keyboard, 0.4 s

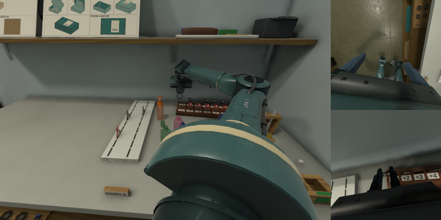R 85 302 773, 3 74 67, 100 0 -6, 19. L -518 160 -53, 0 100 0, 39 0 92, 110. Base. Head -67 29. Camera 407, 0 49 87, 100 0 0

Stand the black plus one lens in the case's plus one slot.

R> d16 f19 w1 e5 x3
